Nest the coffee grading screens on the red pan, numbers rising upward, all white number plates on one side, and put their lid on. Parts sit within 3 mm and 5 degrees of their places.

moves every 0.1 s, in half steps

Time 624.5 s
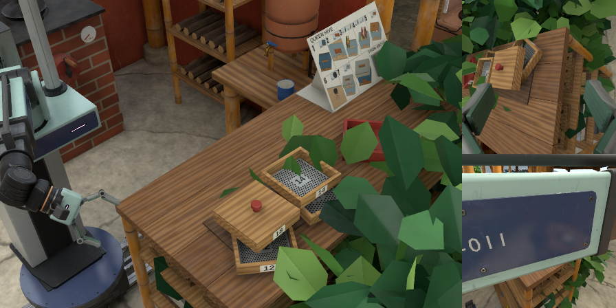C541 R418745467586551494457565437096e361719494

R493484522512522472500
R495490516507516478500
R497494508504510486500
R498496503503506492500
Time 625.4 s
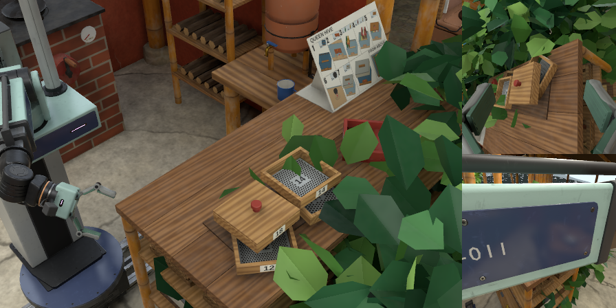C541 R417742470591538486461574446096e356723502

B500511500
B500519500
B500527500
B500533500
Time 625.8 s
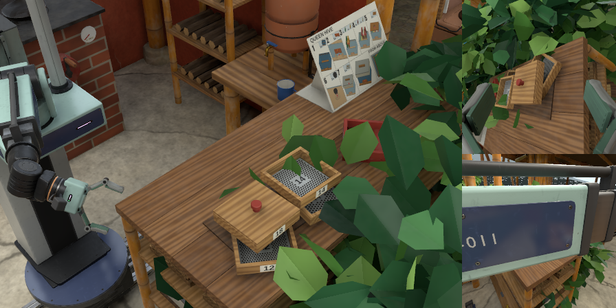C541 R422742475591538486461575446096e362723507

B500540500
B500546501
B500551501
B500556500
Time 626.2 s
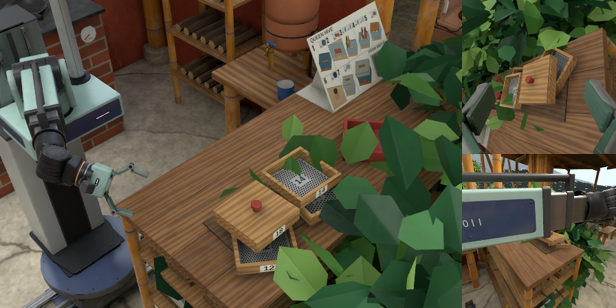C541 R437742489591538486461574446096e376723520

B501560500
B501564500
B500567500
B500569500
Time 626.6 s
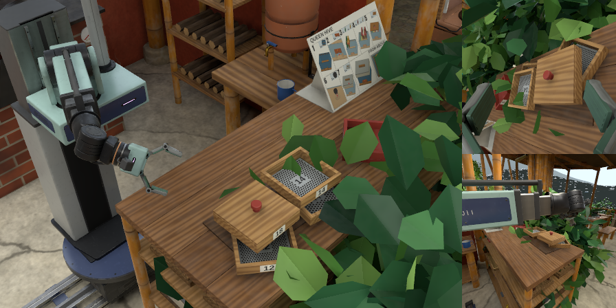C541 R455742505591538486461574446096e397723539

B500570501
B500571501
B501571500
B501570500
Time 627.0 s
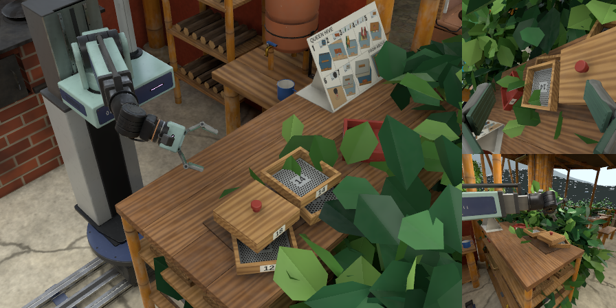C541 R480742530591538486461574446096e419723561

B500568501
B500565501
B500562500
B500558500
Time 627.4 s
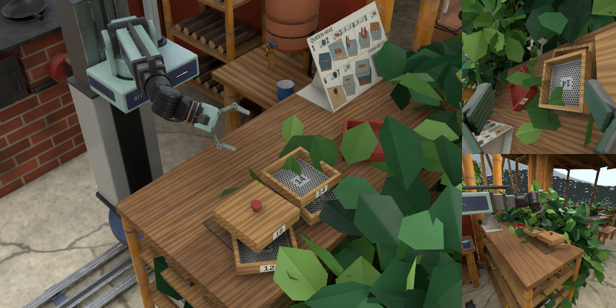C541 R499742548591538486461574446096e440723581

B501554500
R500500500 B501548500
B500542500
B500536501
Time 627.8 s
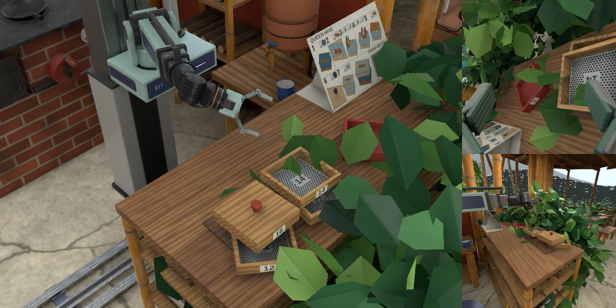C541 R517742565591538486461574446096e456723596

B500530501
B500523500
B500516500
B500508500
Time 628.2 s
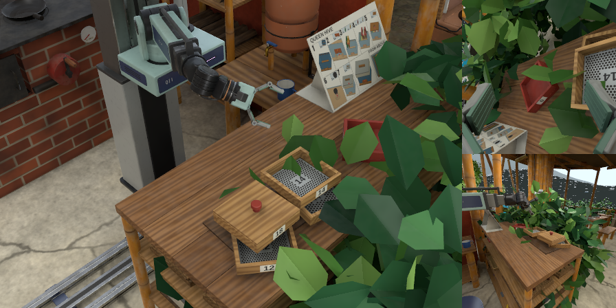C541 R525742573591538486461574446096e464723604

hold
hold
hold
hold
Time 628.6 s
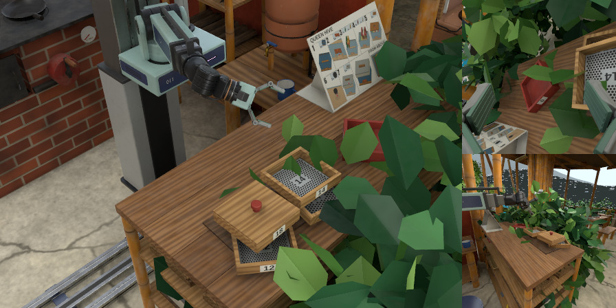C541 R525742573591538486461574446096e464723604

hold
hold
R497504491498500503460
R494512477493500507500
R485522454485500516500
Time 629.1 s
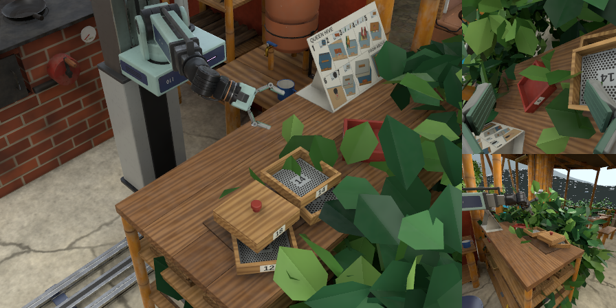C541 R525743571590540485459572444096e464723603

R479534434479500525500
R474542416475502531500
R470548404472502535500
R468550400471502536500
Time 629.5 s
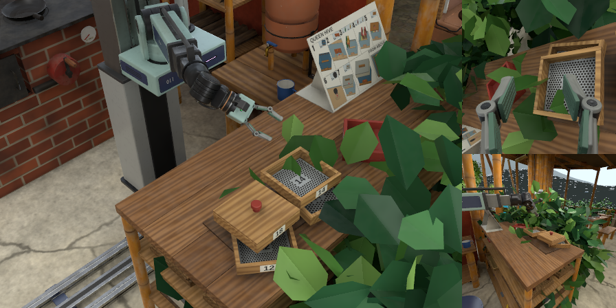C541 R520750557583552479448556436056e465723595

R466550399472504539500
R466550399472504539500
R468550400474506540500
R466548399474506540500
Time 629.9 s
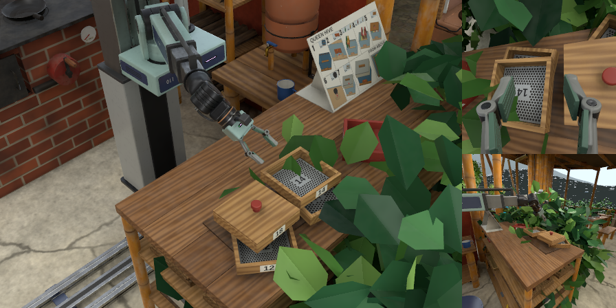C541 R515758541569565468437533430056e467723584

R468548400475506541500
R468546403475508541500
R471542409477508538500
R476534427482506531500
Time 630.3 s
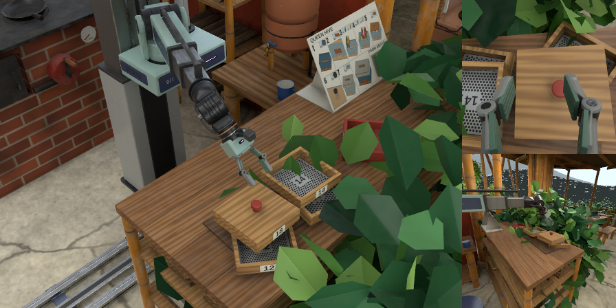C541 R510766525552574457429509430056e471725574

R482524447487504523500
R490514472
R494506487
R498502496499502502500
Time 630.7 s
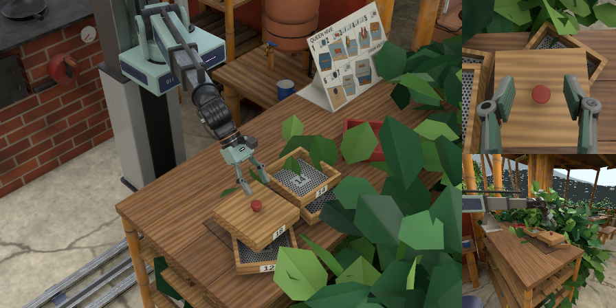C541 R508768520546575453428500430056e473726571

hold
hold
hold
R500510500
R500522500
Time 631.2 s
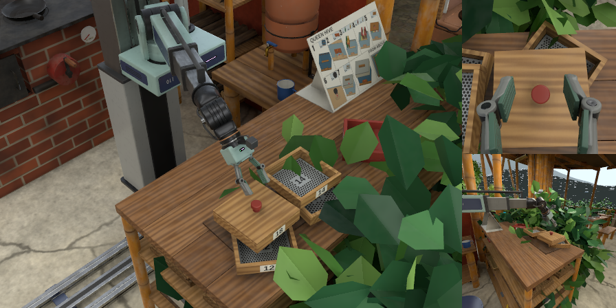C541 R508769520546575453428500431056e473727571

R501546498
R501566498
R501582498
R501586498
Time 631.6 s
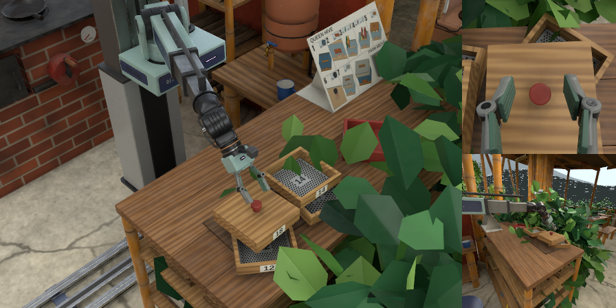C541 R508778520546575453428500431056e474735570

R501572498
R500552500499500502500
R500528500
hold
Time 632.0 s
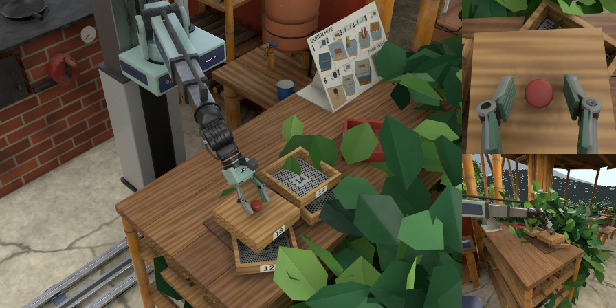C541 R508788520545575452428500431056e474743570

hold
R500502500500500500460
R500500500500500500460
R500500500500500500460
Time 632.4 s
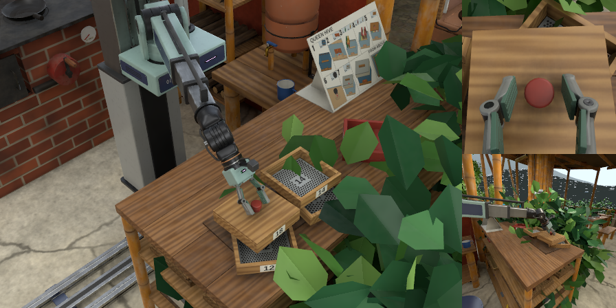C541 R508788520545575452428500431043e474743570

R500500500500500500460
R500500500500500500490
R500500500500500500490
R500500500500500500490
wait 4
R500490500
R500478500500498500500
